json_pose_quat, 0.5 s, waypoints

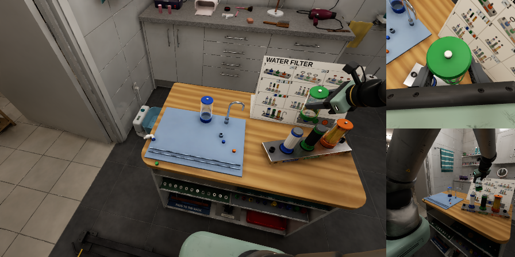R 587 -139 270, 56 42 -71, 76 -60 24, 56. Base. Camera 8 167 713, 63 14 -77, 22 -98 0
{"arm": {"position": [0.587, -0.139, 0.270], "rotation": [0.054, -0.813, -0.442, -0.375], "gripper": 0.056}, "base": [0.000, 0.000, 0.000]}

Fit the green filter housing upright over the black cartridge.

{"arm": {"position": [0.577, -0.215, 0.255], "rotation": [0.131, -0.867, -0.317, -0.361], "gripper": 0.044}}
